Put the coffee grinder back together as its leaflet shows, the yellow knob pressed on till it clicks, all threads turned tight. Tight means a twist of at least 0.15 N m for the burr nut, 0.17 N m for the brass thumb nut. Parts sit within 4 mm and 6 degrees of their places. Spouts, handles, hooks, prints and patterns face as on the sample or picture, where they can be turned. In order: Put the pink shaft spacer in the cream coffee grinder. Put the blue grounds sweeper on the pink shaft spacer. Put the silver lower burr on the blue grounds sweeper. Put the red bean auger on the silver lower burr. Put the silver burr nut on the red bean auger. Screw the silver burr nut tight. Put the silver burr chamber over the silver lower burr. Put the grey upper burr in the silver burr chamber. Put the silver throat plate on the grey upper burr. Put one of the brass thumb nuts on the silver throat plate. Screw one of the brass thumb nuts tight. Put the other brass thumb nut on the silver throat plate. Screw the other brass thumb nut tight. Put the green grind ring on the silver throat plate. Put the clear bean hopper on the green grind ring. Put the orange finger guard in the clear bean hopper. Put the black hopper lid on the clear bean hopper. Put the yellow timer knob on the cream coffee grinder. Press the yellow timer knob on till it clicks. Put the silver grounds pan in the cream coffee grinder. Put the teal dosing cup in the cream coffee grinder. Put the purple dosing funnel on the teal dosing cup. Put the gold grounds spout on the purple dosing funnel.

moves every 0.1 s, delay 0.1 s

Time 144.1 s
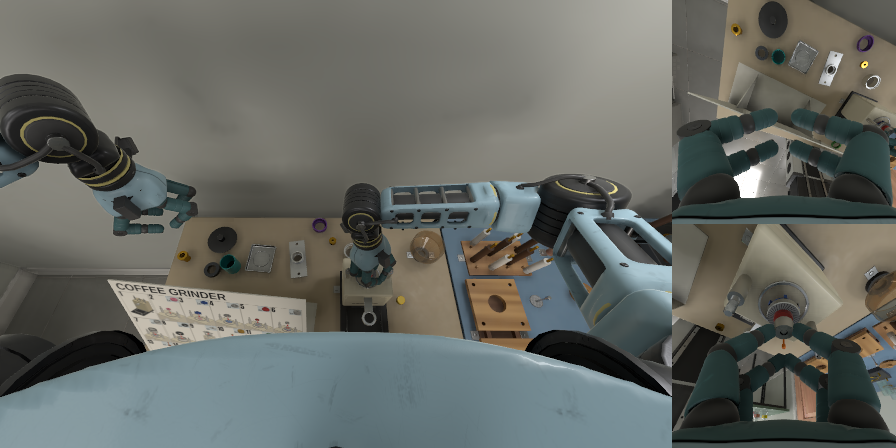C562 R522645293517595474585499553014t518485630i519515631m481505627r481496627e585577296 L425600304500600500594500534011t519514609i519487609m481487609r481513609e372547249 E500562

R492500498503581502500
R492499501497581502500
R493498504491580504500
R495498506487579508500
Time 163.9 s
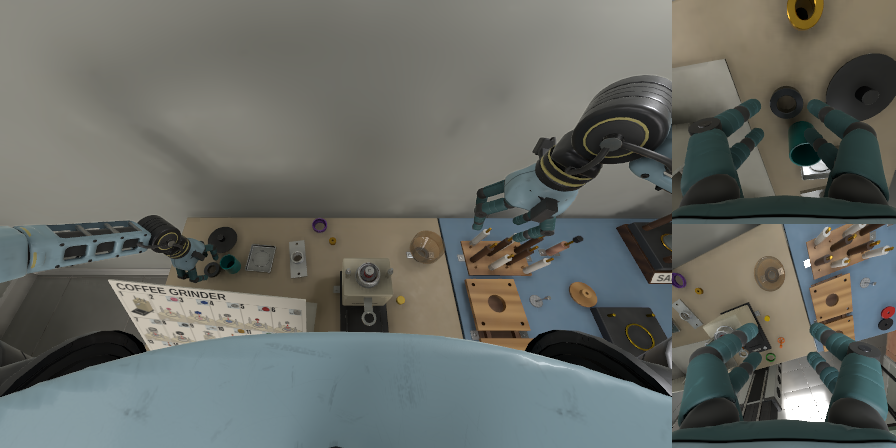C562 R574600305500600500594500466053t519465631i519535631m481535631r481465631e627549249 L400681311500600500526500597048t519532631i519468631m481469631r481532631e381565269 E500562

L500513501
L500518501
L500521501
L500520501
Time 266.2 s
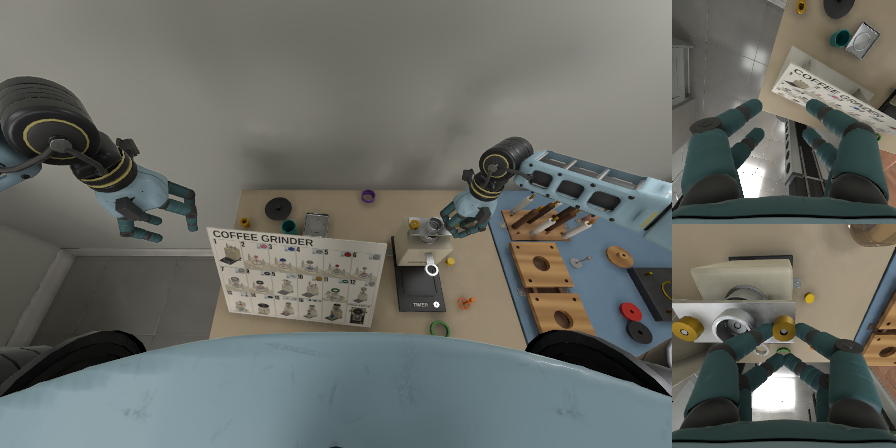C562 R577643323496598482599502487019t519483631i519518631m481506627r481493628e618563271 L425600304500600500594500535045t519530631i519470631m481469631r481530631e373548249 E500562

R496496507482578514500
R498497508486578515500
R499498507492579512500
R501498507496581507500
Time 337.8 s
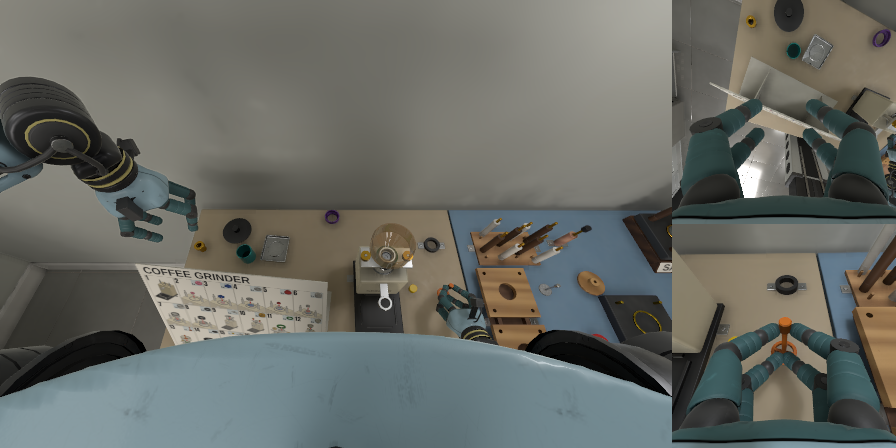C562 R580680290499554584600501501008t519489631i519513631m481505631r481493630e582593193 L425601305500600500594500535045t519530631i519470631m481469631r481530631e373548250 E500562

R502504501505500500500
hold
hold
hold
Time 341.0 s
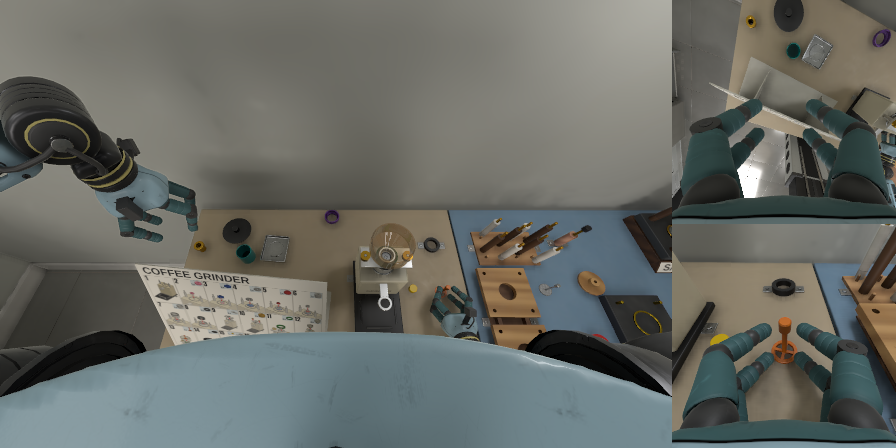C562 R581687291501544590600498500025t519480631i519521631m481520631r481480631e588598201 L425600305500600500594500535045t519530631i519470631m481469631r481530631e373548249 E500562

R500488492482500501500
R499482492473500501500
R499477493466499501500e422500468
R500473494460498501500e412512486
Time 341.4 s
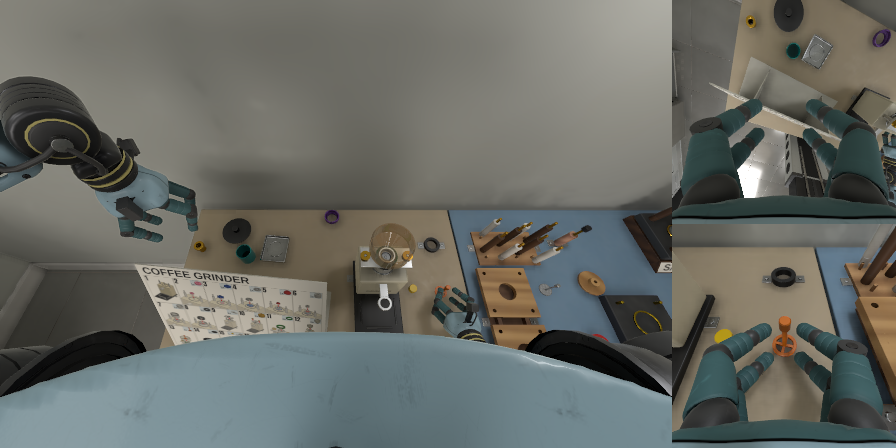C562 R580685289500558582600499500025t519480631i519521631m481520631r481480631e583595195 L425600305500600500594500535045t519530631i519470631m481469631r481530631e372548249 E500562

R503474493455498500500
R505477495452500499500
R506479499450501499500e515532542
R505481504450501498500e548533557
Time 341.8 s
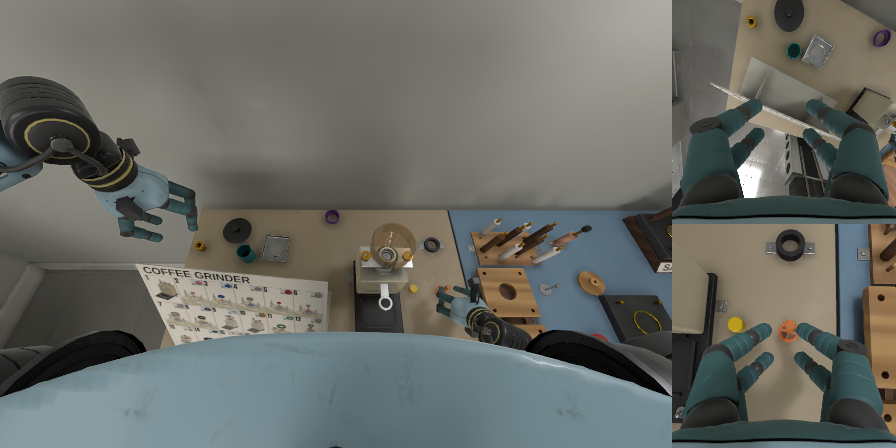C562 R580678288497586550600501504025t519480631i519521631m481520631r481480631e562600194 L425600305500600500594500535045t519530631i519470631m481469631r481530631e373548250 E500562

R505483507450501497500e568529572
R505485509450500497500e570522587
R505486511451499496500e563513596
R505488511454499497500e549504596
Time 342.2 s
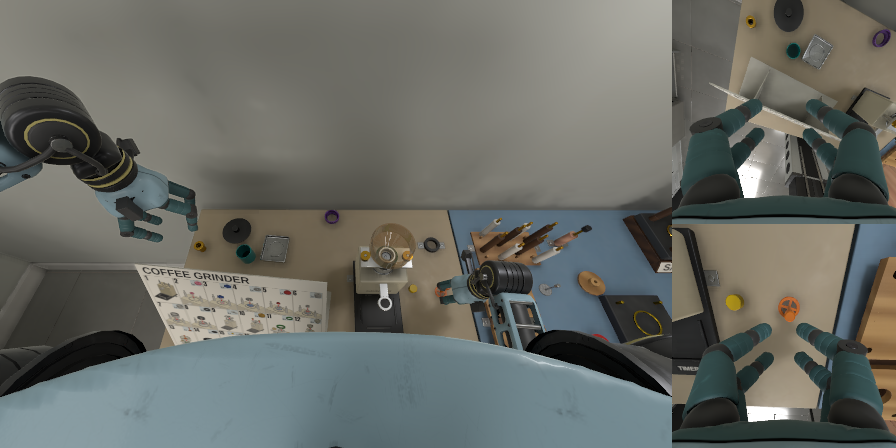C562 R579674288498600501600502503025t519480631i519521631m481520631r481480631e576609212 L425600305500600500594500535045t519530631i519470631m481469631r481530631e372548249 E500562

R506490511459499497500e530500587
R505492509468499497500e521494570
R505494506477500498500e519490552
R504496502486500498500e516490532
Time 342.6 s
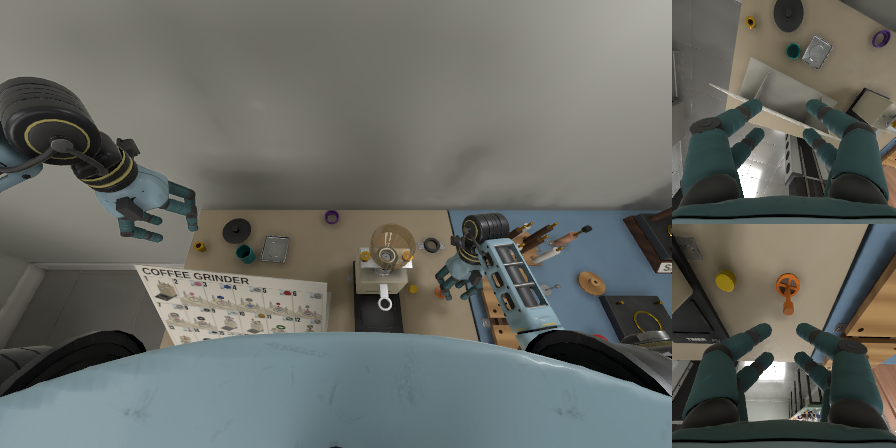C562 R580671290501591458600501504025t519480631i519521631m481520631r481480631e588611238 L425600304500600500594500535045t519530631i519470631m481469631r481530631e373548249 E500562

R504498500
hold
hold
hold
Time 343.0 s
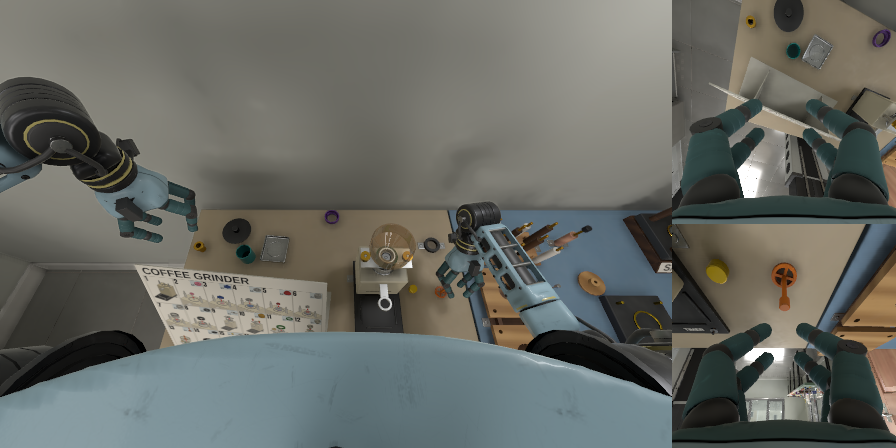C562 R581670291502585447600500504025t519480631i519521631m481520631r481480631e592608246 L425600304500600500594500535045t519530631i519470631m481469631r481530631e372548249 E500562

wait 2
R501503499
R501507499e504497502
R501513499500500501500e506496505
R501518499e507494507
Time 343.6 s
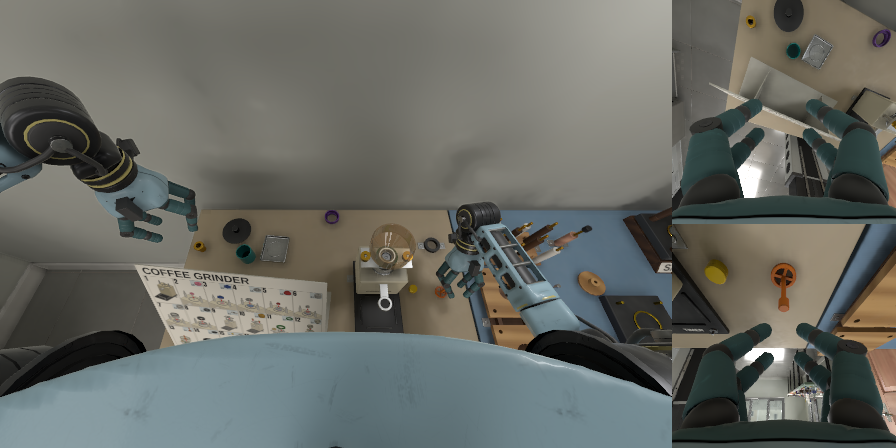C562 R581670291502585447600500504025t519480631i519521631m481520631r481480631e593608246 L425600304500600500594500535045t519530631i519470631m481469631r481530631e373548249 E500562

R500519499e506495507
R500518499e505496506
R500513499e504497505
R500509499501500500500e504497504
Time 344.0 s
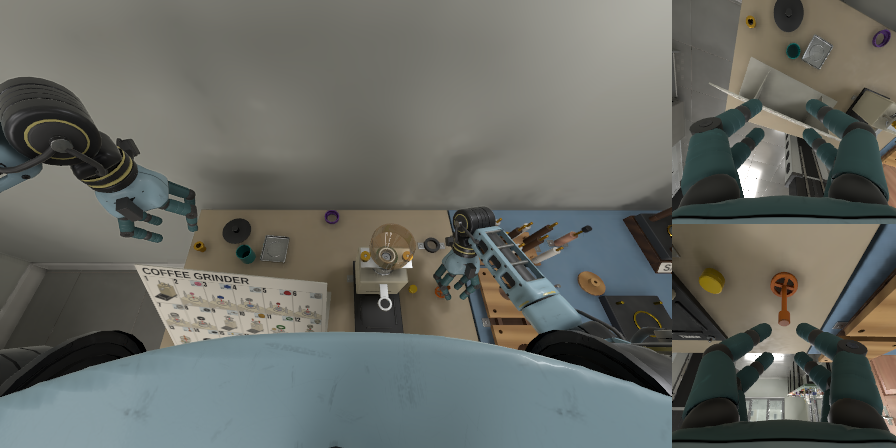C562 R581676291502584446600500504025t519480631i519521631m481520631r481480631e595606249 L425600304500600500594500535045t519530631i519470631m481469631r481530631e373548249 E500562

hold
hold
hold
hold
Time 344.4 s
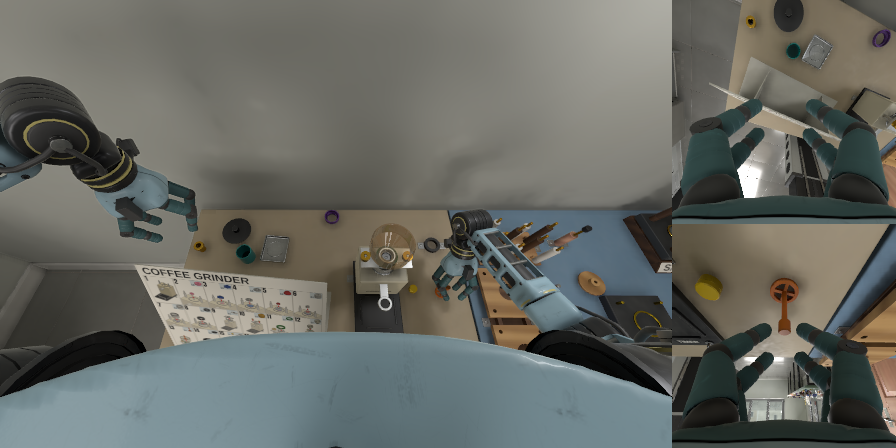C562 R581678291502585447600500504025t519480631i519521631m481520631r481480631e596606250 L425600304500600500594500535045t519530631i519470631m481469631r481530631e373548249 E500562

Rt500504500i500495500m500495500r500505500
hold
Rt500504500i500495500m500495500
Rt500504500i500495500m500495500r500505500
Rt500504500i500495500m500495500r500505500
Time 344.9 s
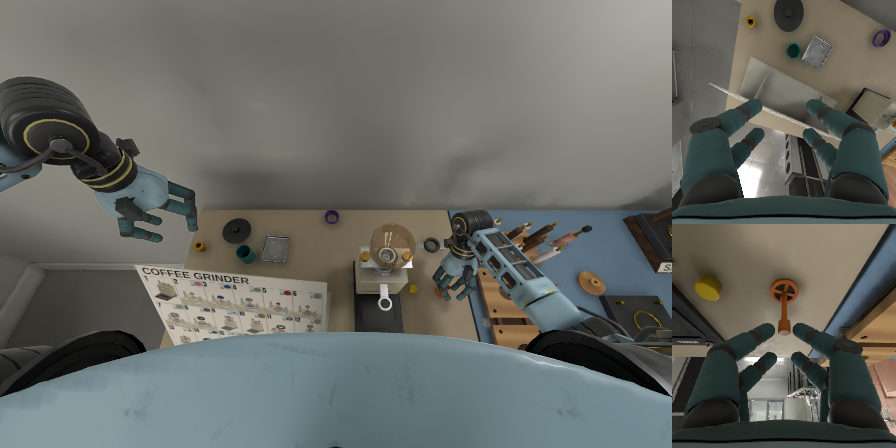C562 R581678291502585447600500504017t519484631i519516631m481515631r481484631e596606250 L425600304500600500594500535045t519530631i519470631m481469631r481530631e373548249 E500562

Rt500504500i500495500m500495500r500505500
Rt500502500i500498500m500495500r500505500
Rt500499500i500500499m500495500r500505500
Ri500500499m500495500r500505500
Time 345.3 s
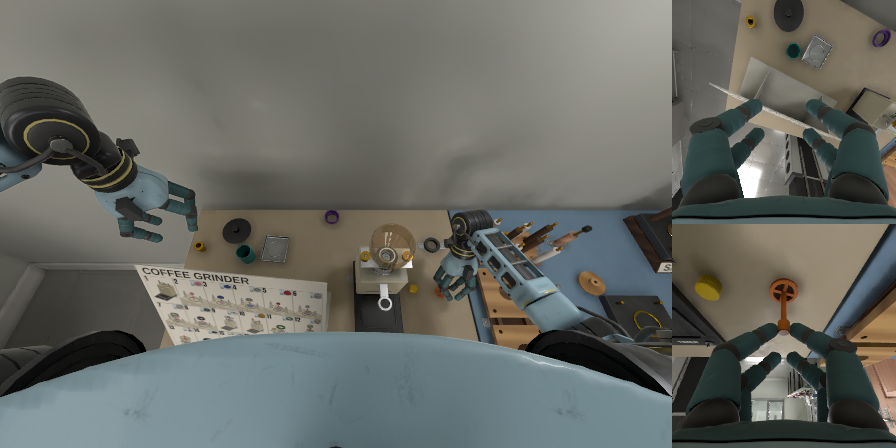C562 R581678291502585447600500504010t519487631i519513632m481509631r481490631e596606250 L425600304500600500594500535045t519530631i519470631m481469631r481530631e373548249 E500562

Rm500496500r500505500
Rt500504499i500494498m500496498r500504498
Rt500508497i500489496m500491495r500508495
Ri500489496r500508495
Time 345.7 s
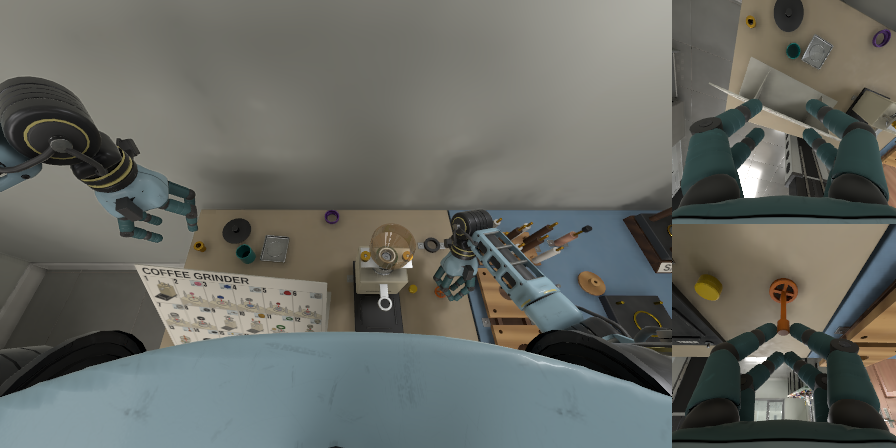C562 R581678291502585447600500504011t519486631i519513631m481507632r481493631e596606249 L425600304500600500594500535045t519530631i519470631m481469631r481530631e373548249 E500562

R501498499
R501495499t500506498e506495502
R500488500e512491502
R498479500500501500500e517487503
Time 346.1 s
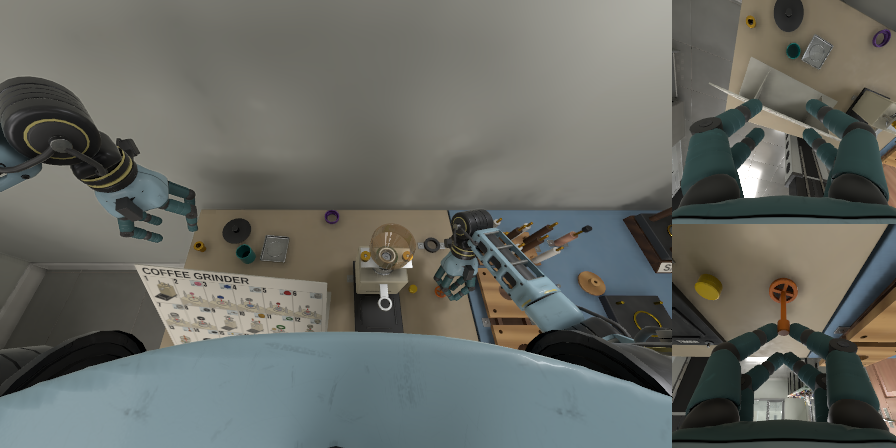C562 R581678291502585447600500504008t519488630i519512631m481506630r481494630e596605249 L425600304500600500594500535045t519530631i519470631m481469631r481530631e373548249 E500562

R495466501500502500500e524481505
R490453502500503500500e528474508
R484442502500505501500e530469512
R479434503500507501500e529466515
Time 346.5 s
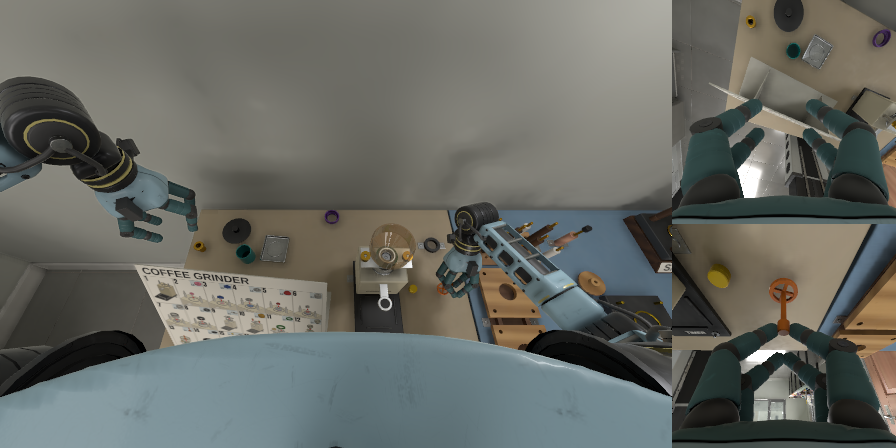C562 R580669292501585448600500502008t519488630i519512631m481506630r481494630e603600251 L425600304500600500594500535045t519530631i519470631m481469631r481530631e372548249 E500562

R476429503499508501500e527464518
R474427504499509500500e523464521
R473426504498509500500e520463523
R473426504498509501500e516463525
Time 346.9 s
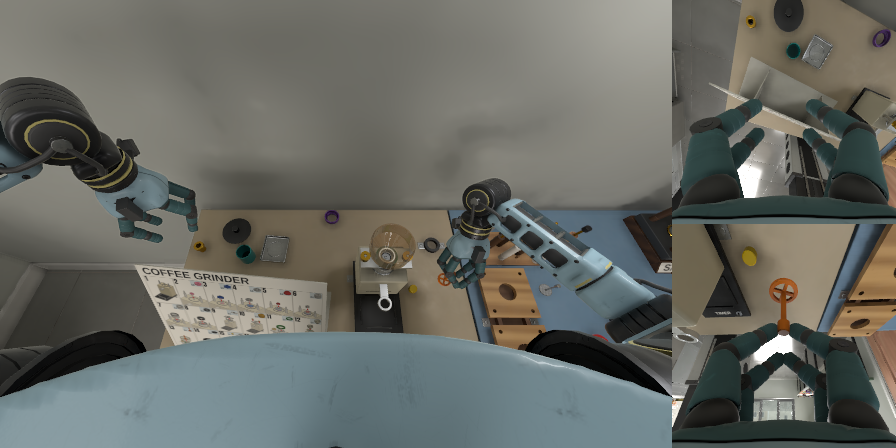C562 R573649293497586449600500495008t519488630i519512631m481506630r481494630e611590255 L425600304500600500594500535045t519530631i519470631m481469631r481530631e372548249 E500562

R473426504498509501500e512463526
R472426504499510501500e509464525
R471427504499510501500e505465526
R469429505499510501500e501467528
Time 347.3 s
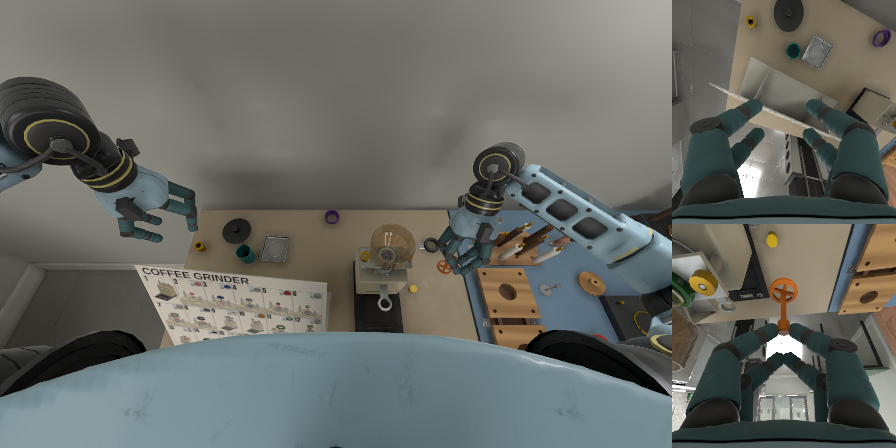C562 R564626295493585449599500486008t519488630i519512631m481506630r481494630e616578263 L425600304500600500594500535045t519530631i519470631m481469631r481530631e372548249 E500562

R464435506499512501500e497469530
R457444508499514500500e492472533
R448457510499517500500e485479536
R441471511499519501500e479490536
